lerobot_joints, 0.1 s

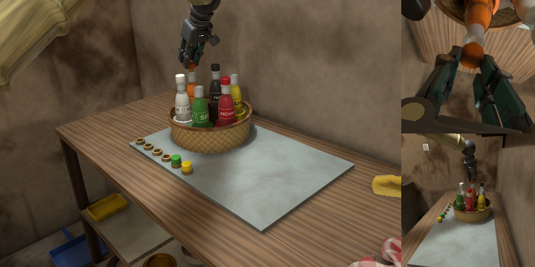R joints 124 -2 28 61 6 -51 -67, 952 132 265, 10 49 -86, -98 19 0, 28. Torso joints 589. Camera 141 -732 581, 62 64 -45, 69 -72 -6
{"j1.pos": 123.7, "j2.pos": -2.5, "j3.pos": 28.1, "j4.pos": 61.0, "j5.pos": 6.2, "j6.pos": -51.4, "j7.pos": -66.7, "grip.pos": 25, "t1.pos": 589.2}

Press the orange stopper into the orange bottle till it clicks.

{"j1.pos": 123.0, "j2.pos": -2.4, "j3.pos": 28.1, "j4.pos": 61.3, "j5.pos": 6.0, "j6.pos": -50.5, "j7.pos": -67.0, "grip.pos": 0, "t1.pos": 589.2}
